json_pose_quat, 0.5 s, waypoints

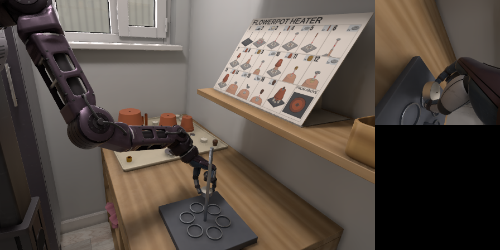R -54 -595 851, -47 4 -88, -5 -100 -2, 21, tips 13 16 104, 13 61 105, 5 38 53, -9 35 47, -18 35 43. Base. Camera -616 -311 1319, 87 -32 -37, -33 -94 5
{"arm": {"position": [-0.054, -0.595, 0.851], "rotation": [0.014, -0.970, 0.021, 0.241], "gripper": 0.021, "thumb": [0.013, 0.016, 0.104], "index": [0.013, 0.061, 0.105], "middle": [0.005, 0.038, 0.053], "ring": [-0.009, 0.035, 0.047], "little": [-0.018, 0.035, 0.043]}, "base": [0.000, 0.000, 0.000]}

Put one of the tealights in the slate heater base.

{"arm": {"position": [-0.141, -0.603, 0.849], "rotation": [0.052, -0.950, 0.193, 0.238], "gripper": 0.006, "thumb": [0.013, 0.029, 0.102], "index": [0.014, 0.050, 0.103]}}
